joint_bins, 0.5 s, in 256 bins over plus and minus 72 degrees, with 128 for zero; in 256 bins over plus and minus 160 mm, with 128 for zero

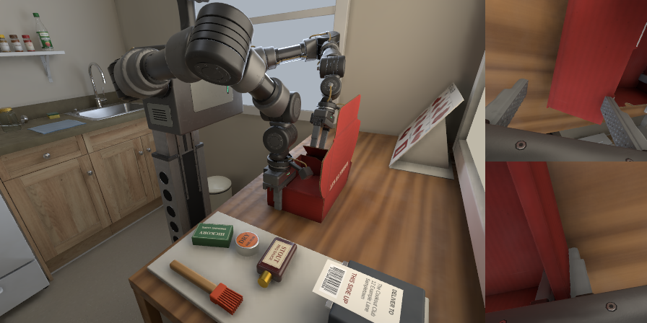R joints 103 12 -127 110 -54 1 4, 461 -122 16, 0 0 -100, 0 -100 0, 9. L joints 104 42 -115 119 -47 8 -13, 464 171 102, 0 -42 -91, 0 -91 42, 91. Torso joints 748. Base. Camera 733 -659 431, -54 73 -42, 81 58 -5

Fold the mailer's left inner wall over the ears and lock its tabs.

128 128 128 128 128 128 128 15 123 116 129 125 132 122 135 143 128 128 128 128
